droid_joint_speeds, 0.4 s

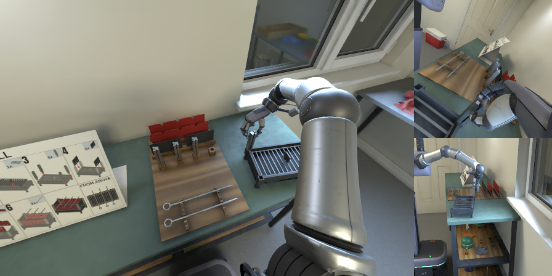R joints 123 33 -8 55 23 -89 -109, 487 -330 154, -25 9 -96, 21 98 4, 26, tips 12 20 104, 20 58 106, 6 58 105, -8 35 50. Torso joints 802. Base. Head -18 48. Camera 126 -27 623, 64 -21 -74, -31 -95 0

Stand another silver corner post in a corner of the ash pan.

[0.40, -0.13, -0.02, 0.16, -0.03, -0.07, 0.17, 0.62, 0.000, -0.006, 0.000, 0.000, 0.002, -0.001, 0.000, 0.006, 0.000, 0.000, -0.001, 0.009, 0.000, 0.000, 0.000, 0.000, 0.00, 0.00]
